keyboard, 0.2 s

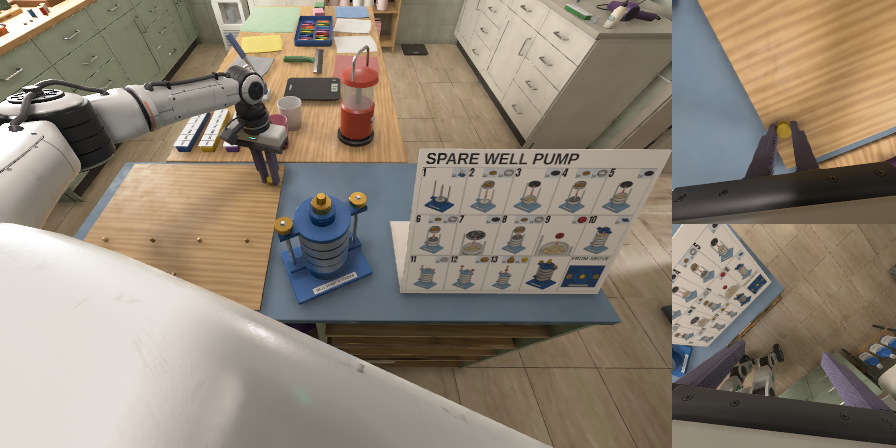R 481 164 41, 0 100 0, 62 0 -78, 128. L -184 521 529, 0 100 0, -96 0 29, 22. Base. Head 23 54. Camera 1365, 0 81 58, 100 0 0

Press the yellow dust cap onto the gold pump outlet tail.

L> x9
